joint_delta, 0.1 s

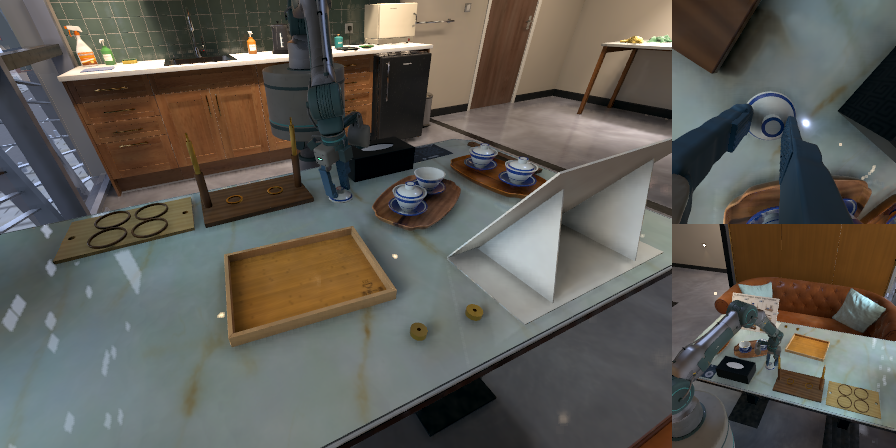R joints 37 69 74 14 45 -47, 554 -339 773, 0 21 -98, -1 98 21, 38. Torso joints 254. Base. Camera 1117 -913 1187, -60 57 -56, 71 71 -3

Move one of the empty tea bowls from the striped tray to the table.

R497465524501512509487 B500500500
